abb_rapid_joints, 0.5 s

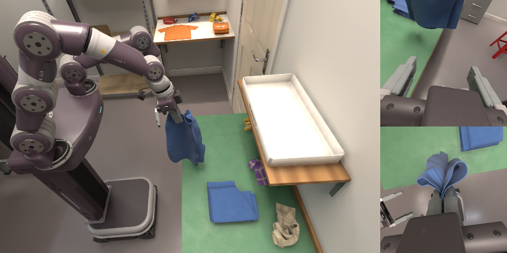R joints -15 31 -11 109 -7 37 23, 506 -86 1105, 25 -1 -97, -4 -100 0, 8. L joints 18 72 1 103 -103 -66 8, 436 105 892, 11 -90 -42, -99 -15 5, 90. Torso joints 771. Base. Camera 556 -645 1653, -1 68 -73, 100 -6 -7
T_ROB_R: MoveAbsJ [-15.2,31.4,-11.3,109.2,-7.5,36.8,22.7], vmax, fine, tool0;
T_ROB_R: g_MoveTo 7.6;
T_ROB_L: MoveAbsJ [18.4,72.3,0.9,102.6,-103.1,-65.9,7.9], vmax, fine, tool0;
T_ROB_L: g_MoveTo 90.1;
Set_torso [770.6];
Set_base [0.0,0.0,0.0];

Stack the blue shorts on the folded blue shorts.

T_ROB_R: MoveAbsJ [-15.2,31.3,-11.3,109.3,-7.5,36.8,22.8], vmax, fine, tool0;
T_ROB_R: g_MoveTo 5.6;
T_ROB_L: MoveAbsJ [16.2,75.2,0.1,98.0,-105.4,-69.5,6.0], vmax, fine, tool0;
Set_base [-0.2,0.0,0.0];
